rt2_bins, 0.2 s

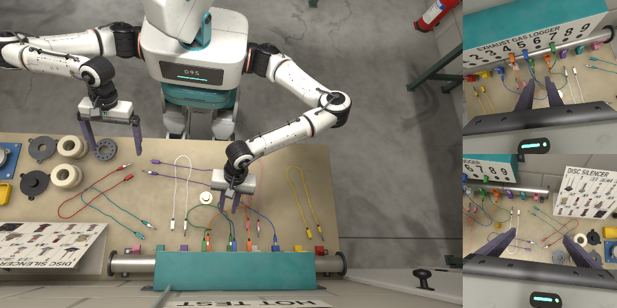R 415 -197 377, 44 1 -90, 2 -100 0, 128. L 547 169 281, 43 -1 -90, -2 -100 0, 29. Base. Camera 679 108 1214, -33 6 -94, -10 99 9

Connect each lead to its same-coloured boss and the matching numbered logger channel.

0 128 127 129 128 128 128 0 128 128 128 128 128 128 198 117 128 108
